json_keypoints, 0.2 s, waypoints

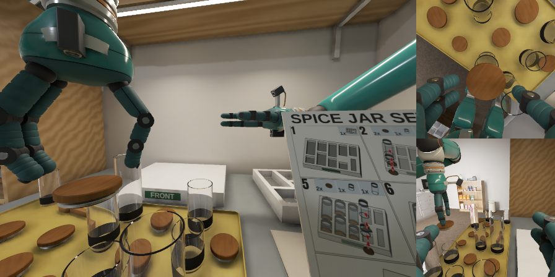R 517 -123 259, 1 100 1, 100 -1 0, 120, tips 0 -69 145, 12 68 146, -12 67 147. L 363 99 200, 0 2 -100, 30 -95 -2, 67, tips 0 43 145, 12 -42 147, -12 -41 147. Base. Camera 188 -13 236, 99 -14 -8, -14 -99 0
{"right": {"points": [515.8, -243.1, 258.1, 446.6, -122.6, 259.2, 586.5, -123.5, 258.7], "thumb": [0.0, -69.5, 145.5], "index": [11.5, 67.5, 146.5], "middle": [-11.5, 67.5, 147.1]}, "left": {"points": [363.3, 96.3, 319.8, 376.0, 57.2, 199.0, 349.8, 140.3, 200.8], "thumb": [0.0, 42.7, 145.3], "index": [11.5, -41.6, 146.8], "middle": [-11.5, -41.4, 146.6]}, "base": [0.0, 0.0, 0.000]}

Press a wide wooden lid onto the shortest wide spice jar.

{"right": {"thumb": [0.0, -69.1, 145.6], "index": [11.5, 67.9, 146.7], "middle": [-11.5, 67.9, 146.9]}, "left": {"points": [363.1, 96.1, 319.8, 376.0, 57.0, 198.9, 349.7, 140.5, 200.8], "thumb": [0.0, 43.0, 145.3], "middle": [-11.5, -41.8, 146.6]}, "base": [0.0, -0.1, 0.000]}
